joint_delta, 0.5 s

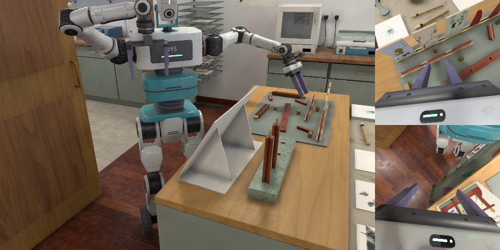R joints 131 38 -96 110 -53 97 -107, 347 -136 328, 0 0 -100, 0 100 0, 128. L joints 89 138 -99 104 -90 48 -3, 186 715 98, 45 28 -85, 52 -85 0, 46. Torso joints 394. Base. Camera 1576 -282 663, -88 21 -42, 25 97 -3

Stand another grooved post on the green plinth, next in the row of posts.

L500501500500500500500500 B500500632
